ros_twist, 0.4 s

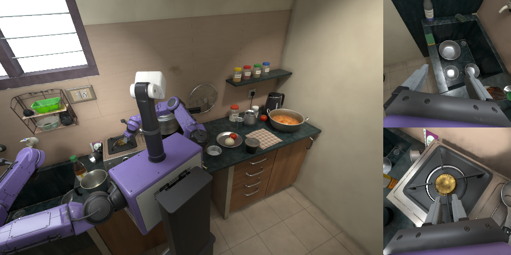R 696 -123 170, 50 23 -84, 41 -91 0, 26. L 526 453 328, 46 45 -77, 70 -71 0, 88. Base. Camera -440 257 974, 62 -56 -55, -69 -72 -5

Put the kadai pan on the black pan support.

right_twist: {linear: {x: -0.024, y: -0.011, z: 0.072}, angular: {x: 0.00, y: 0.00, z: 0.00}}
right_gripper: {position: 0.026}
left_twist: {linear: {x: 0.000, y: 0.000, z: 0.000}, angular: {x: 0.00, y: 0.00, z: 0.00}}
left_gripper: {position: 0.088}
cmd_vel: {linear: {x: 0.000, y: 0.000}, angular: {z: 0.000}}
